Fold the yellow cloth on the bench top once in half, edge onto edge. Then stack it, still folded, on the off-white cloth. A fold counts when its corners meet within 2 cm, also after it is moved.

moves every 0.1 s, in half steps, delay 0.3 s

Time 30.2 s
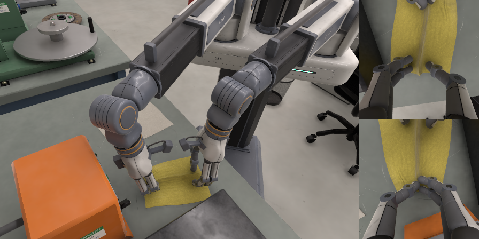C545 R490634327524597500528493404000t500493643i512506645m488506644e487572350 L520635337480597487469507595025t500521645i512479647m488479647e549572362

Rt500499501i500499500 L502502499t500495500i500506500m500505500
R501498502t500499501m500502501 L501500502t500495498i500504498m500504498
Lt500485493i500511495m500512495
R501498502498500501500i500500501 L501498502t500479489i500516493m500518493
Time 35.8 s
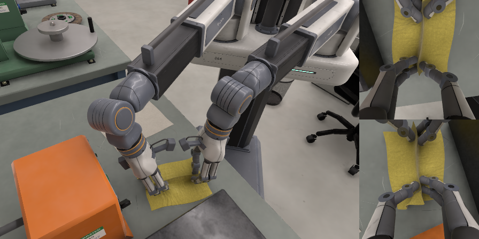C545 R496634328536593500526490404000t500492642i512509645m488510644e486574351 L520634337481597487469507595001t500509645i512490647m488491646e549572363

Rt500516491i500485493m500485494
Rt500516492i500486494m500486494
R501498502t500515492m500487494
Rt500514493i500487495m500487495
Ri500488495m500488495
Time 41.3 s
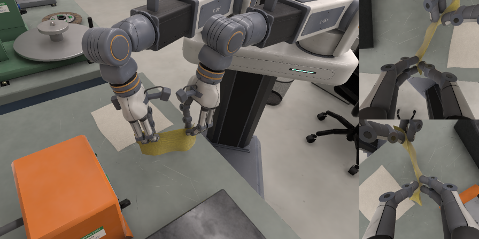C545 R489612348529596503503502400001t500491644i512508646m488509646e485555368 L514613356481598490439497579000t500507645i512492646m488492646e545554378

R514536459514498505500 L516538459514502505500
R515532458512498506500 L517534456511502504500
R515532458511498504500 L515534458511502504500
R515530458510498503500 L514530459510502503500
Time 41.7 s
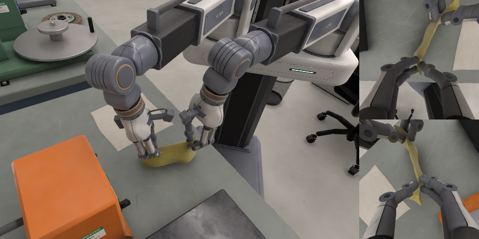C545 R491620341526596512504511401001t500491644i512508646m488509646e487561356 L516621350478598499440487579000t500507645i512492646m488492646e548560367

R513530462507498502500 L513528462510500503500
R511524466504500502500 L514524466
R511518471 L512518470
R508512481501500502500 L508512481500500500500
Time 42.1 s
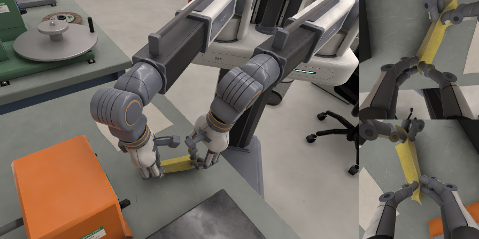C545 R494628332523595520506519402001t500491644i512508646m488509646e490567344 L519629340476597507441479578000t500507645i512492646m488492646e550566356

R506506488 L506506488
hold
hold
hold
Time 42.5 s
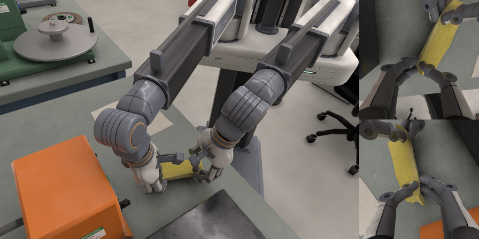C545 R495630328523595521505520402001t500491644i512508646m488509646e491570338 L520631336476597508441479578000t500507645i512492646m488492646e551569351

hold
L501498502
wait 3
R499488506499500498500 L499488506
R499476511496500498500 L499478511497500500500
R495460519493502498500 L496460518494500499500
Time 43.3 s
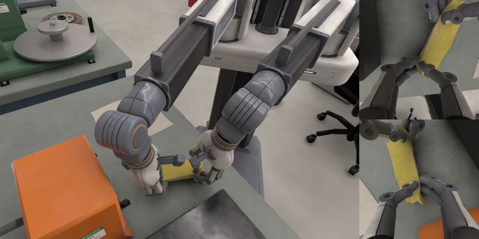C545 R495630328523595521505520402001t500491644i512508646m488509646e492570338 L520632336476597507441479578000t500507645i512492646m488492646e551570351

R493448526493502498500 L495448527492500499500
R488442537492504496500 L492442535492502499500
R484444548490508497500 L486444541490506497500
R480450562492516499500 L481450548490512497500
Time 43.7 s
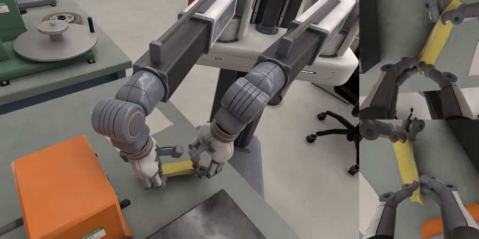C545 R494624331524595517505516401001t500491644i512508646m488509646e490565343 L519625339476597504441482579000t500507645i512492646m488492646e551564355

R476458573492522499500 L479458554490518497500
R473464579492524499500 L477464559492522499500
R473468582493526498500 L476468560492524499500
R471474583493526498500 L474474561493526501500
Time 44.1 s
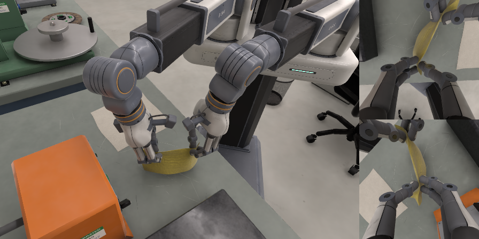C545 R490614342527596508495510401001t500491644i512508646m488509646e486556359 L516615348478598499447488584000t500507645i512492646m488492646e547556366

R471482586496528498500 L473482559494528499500
R472490588497530500500 L472490558497530500500
R472496588500532500500 L472496558500532500500
R472500588503532500500 L470500559500532500500
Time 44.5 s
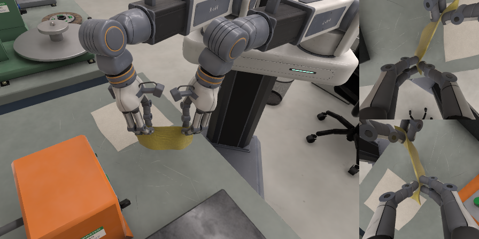C545 R484609359529596498477505403001t500491644i512508646m488509646e482553380 L510610360478598498463493593000t500507645i512492646m488492646e543552377

R474500587504532499500 L469500557500532500500
R475500588504532499500 L467500559500532500500
R475500588507532499500 L467502559500534500500
R475502588510532497500 L466502560498534501500
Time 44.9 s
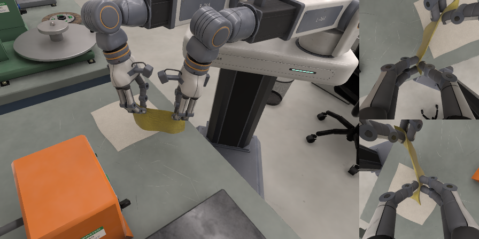C545 R478609376528596492455506411001t500491644i512508646m488509646e479553398 L504610372479598502485494599000t500507645i512492646m488493646e538552384

R475502585513530495500 L464502558498532501500
R476502583515528493500 L466502557501530502500
R480500574517524492500 L470502552501528502500
R483500556513518495500 L478500540500522500500
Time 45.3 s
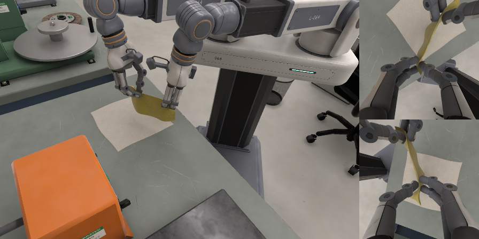C545 R472610396529595492435513425001t500491644i512508646m488509646e476554414 L496611385479598507511495599000t500507645i512492646m488493646e531552392

R491498537509512495500 L485500527500514500500
R496498518 L493498513
R501498507503502500500i500499500 L498498504501502502500
hold
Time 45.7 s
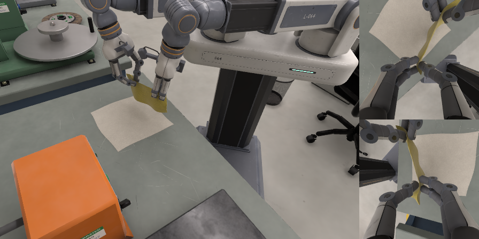C545 R469610406532595495428521434000t500491644i512508646m488509646e472554421 L491612392481598510524495597000t500507645i512492646m488493646e526553397

hold
hold
hold
hold
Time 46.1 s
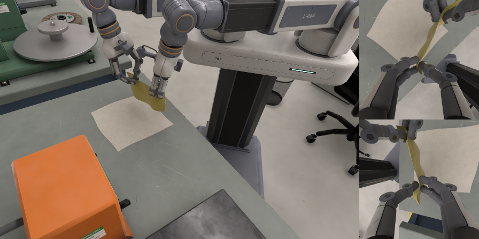C545 R469610407532595496427522435000t500491644i512507646m488509646e472555421 L491612393480597510525495597000t500507645i512492646m488493646e526553397

R502498499 L504498499
hold
hold
R503498500
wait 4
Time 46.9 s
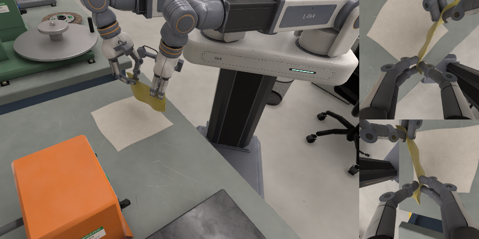C545 R469611407532595496427522435000t500491644i512507646m488509646e472555421 L491612393480597510524495597000t500507645i512492646m488493646e526553397

R502498499 L502498499
R500506497498500501500 L499506496
R497516492497500502500 L497516492502500499500
R492528486495502504500 L490528485503500498500
R486534478492502506500 L484534477505502496500
R482536471489502506500 L480536468505502496500
R478536466489502506500 L477536464506502495500
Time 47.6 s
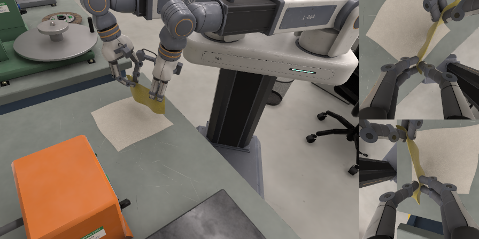C545 R467615404530595494426519435000t500491644i512507646m488509646e471557421 L489616390481598512525493597000t500507645i512492646m488493646e524556395

R476534463494502505500 L476534463508500497500
R477534464 L476532463508500497500
R478530466500500500500 L477530464506500495500
R480528468503500498500 L480528468505502496500
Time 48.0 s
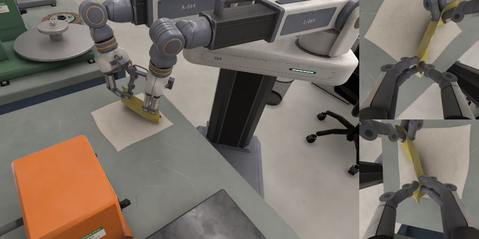C545 R463622398527595488425513435000t500491644i512507646m488509646e469563418 L485623384484597516525488596000t500507645i512492646m488493646e517562386

R481524469 L482524471
R485518474 L485518474502500499500
R489510483 L489512483
R494506492 L494506489
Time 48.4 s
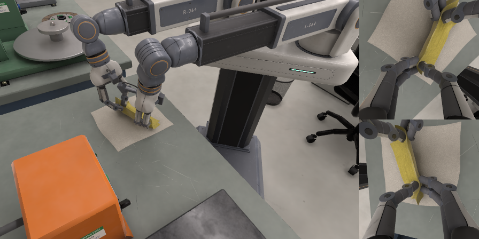C545 R459628391529595490425515435000t500491644i512507646m488509646e463568411 L481630377487597520526484595000t500507645i512492646m488493646e511568377

R498502497
L502498499
hold
hold
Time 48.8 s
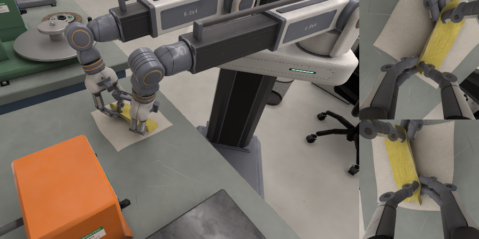C545 R457630389528595490425515435000t500491644i512507646m488509646e461570409 L479632375488597520525483595000t500507645i512492646m488493646e508569374

hold
Rt500501500 L503496500498500501500
R501496502498500501500t500497501i500503500m500502500 L503496500497500502500t500503500i500497500m500498500
R501496502495500504500t500490501i500510500m500509500 L504496499495500504500t500511501i500490501m500490501
R501496504494500505500t500486501i500515501m500513501 L506498501494500505500t500516501i500486501m500485501
R501498504492502506500t500488501m500512501 L506498501492498506500
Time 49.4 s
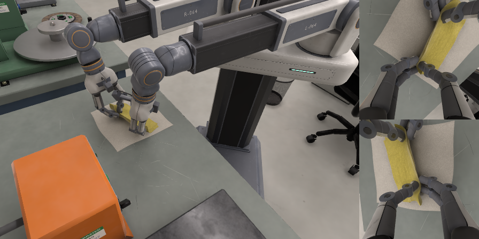C545 R456630389528595489425514435003t500490645i512509646m488510646e461570409 L479632374487597519525485596000t500509645i512491646m488492646e509569375

R500498503492502506500 L504498499492498506500t500508500i500493500m500492500
R496498498492502506500i500503500 L501496494492498506500
R492498493492500506500t500499500m500501500 L499498488492500506500
R487498487494500505500 L494498482494500505500
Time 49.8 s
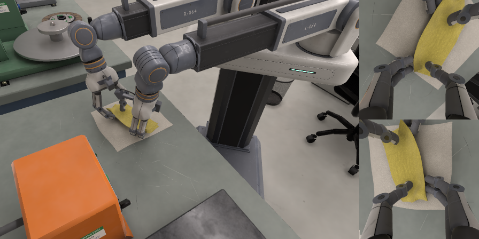C545 R456630389524596484424509435028t500477646i512522647m488522647e463570412 L479632374483598514525490596027t500523646i512478647m488478647e511569377

R485498481495502504500t500497500i500504500m500503500 L490498477495500504500t500504500i500496500m500496500
R483494478495502504500t500495500i500505500m500505500 L489494476495498504500t500505500i500495500m500495500
R485486481495500504500 L491486476495498504500
R487470490497500502500 L499470483
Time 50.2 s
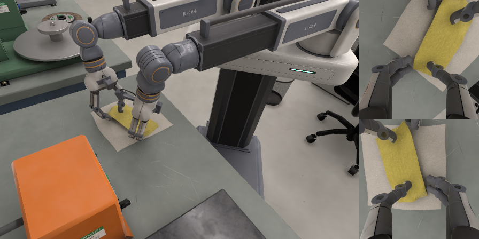C545 R453631386521596479423503436033t500475646i512524647m488524647e462570412 L477632370480597510525496597034t500526646i512475647m488475647e512569377

R490456500 L505456491498500501500
R495442517 L520442500
R497432532 L533432507
R500424546 L548424516
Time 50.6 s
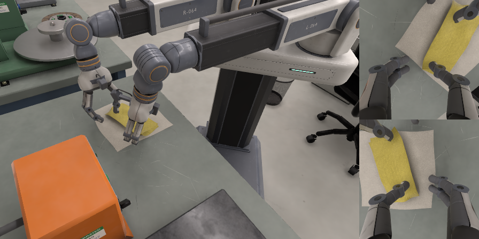C545 R450626384520595478423501436040t500471646i512527647m488528647e460566411 L477627367478597508524498597040t500529646i512472647m488472647e512565375

R499422554 L553422519
R500424556 L553424519
R500430551 L549432517
R500446538 L538448513
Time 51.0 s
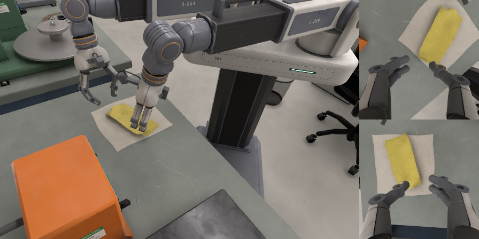C545 R449612392519595478423501436040t500471646i512528647m488528647e460555417 L485613369478597508524498597040t500529646i512472647m488472647e520553377

R500464526 L526464507
R503482513500500500500 L512480503
hold
hold
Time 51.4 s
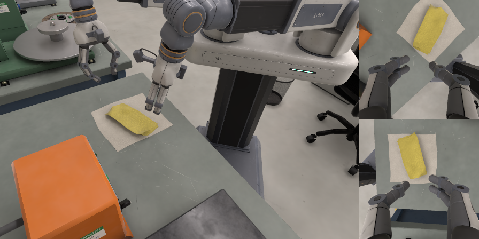C545 R449600401519595478423500436040t500471646i512528647m488528647e460546424 L493601372478597507524498597040t500529646i512472647m488472647e527545380

hold
hold
hold
hold
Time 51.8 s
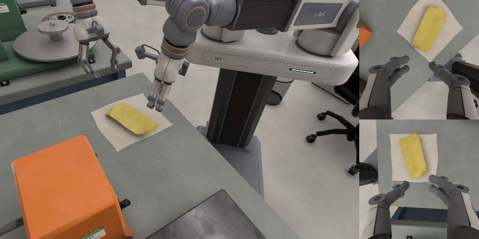C545 R449600401519595477423501436040t500471646i512528647m488528647e460546424 L493601372478597508524498597040t500529646i512472647m488472647e527544380

hold
hold
hold
hold
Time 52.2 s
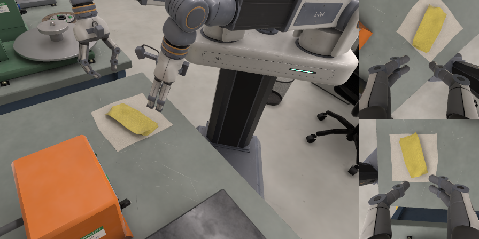C545 R449600401519595478423501436040t500471646i512528647m488528647e460546424 L493601372478597508524498597040t500529646i512472647m488472647e527544380

hold
hold
hold
hold
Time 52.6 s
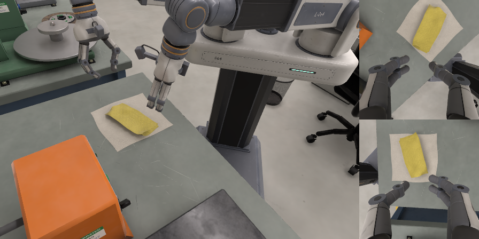C545 R449600401519595478423501436040t500471646i512528647m488528647e460546424 L493601372478597508524498597040t500529646i512472647m488472647e527544380

done
